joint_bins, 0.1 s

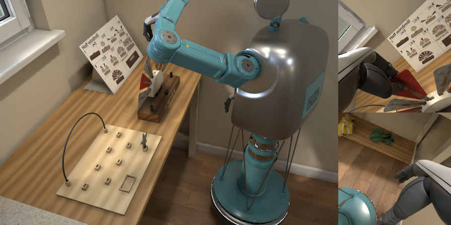R joints -20 12 -26 129 6 -75 19, 224 -82 693, -36 19 -91, 92 26 -30, 96, tips 15 -12 123, 21 106 124, 4 106 125. L joints 135 49 -97 112 78 -100 86, 508 261 1165, 6 4 -100, -87 -49 -7, 0, tips 15 -40 124, 22 -50 125, 4 -51 125. Torso joints 267. Base. Camera -353 1062 1736, 53 -55 -65, -73 -68 -2

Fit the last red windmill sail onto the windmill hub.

128 128 128 128 128 128 128 255 128 128 128 128 128 128 128 128 128 126 128 127 129 126 129 129 0 128 128 128 128 128 128 128 128 127 128 128 128 128
